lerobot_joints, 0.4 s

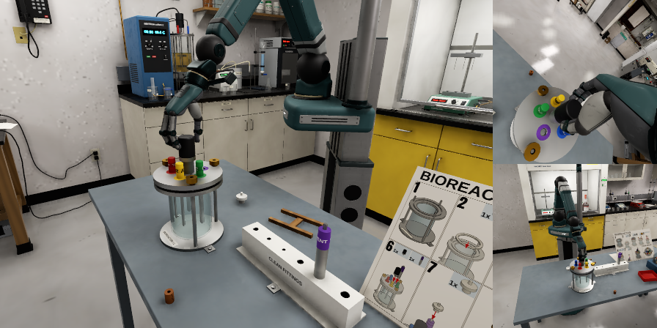R joints -47 25 113 9 1, 415 405 273, -7 -5 -100, 69 72 -8, 44, tips 14 16 124, 24 75 126, 6 75 125. Torso joints 737. Base. Camera 206 1105 478, 7 -93 -35, -100 -8 1
{"j1.pos": -47.1, "j2.pos": 25.4, "j3.pos": 113.3, "j4.pos": 8.8, "j5.pos": 1.4, "grip.pos": 46, "thumb_x.pos": 14.3, "thumb_y.pos": 16.1, "thumb_z.pos": 124.3, "index_x.pos": 23.7, "index_y.pos": 75.0, "index_z.pos": 125.7, "middle_x.pos": 6.1, "middle_y.pos": 75.5, "middle_z.pos": 125.2, "t1.pos": 737.4, "forward.pos": 0.0, "left.pos": 0.0, "turn_left.pos": 0.0}

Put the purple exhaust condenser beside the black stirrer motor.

{"j1.pos": -47.1, "j2.pos": 25.2, "j3.pos": 113.3, "j4.pos": 9.1, "j5.pos": 1.4, "grip.pos": 49, "thumb_x.pos": 15.4, "thumb_y.pos": 18.3, "thumb_z.pos": 124.8, "index_x.pos": 23.8, "index_y.pos": 76.1, "index_z.pos": 125.7, "middle_x.pos": 6.1, "middle_y.pos": 76.3, "middle_z.pos": 125.1, "t1.pos": 737.6, "forward.pos": 0.0, "left.pos": 0.0, "turn_left.pos": 0.0}
